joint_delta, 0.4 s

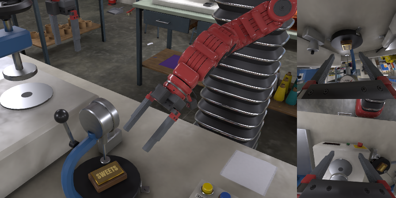R joints 73 32 -35 3 6 -35 -1, 622 -348 1050, 0 0 -100, 0 100 0, 80. L joints 12 6 -25 21 -24 -21 -31, 724 2 924, 71 -26 -65, 34 94 0, 80. Torso joints 764. Camera 1128 316 1367, -69 -48 -55, -58 82 1

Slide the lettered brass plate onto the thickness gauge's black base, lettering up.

L452490492536479472466500
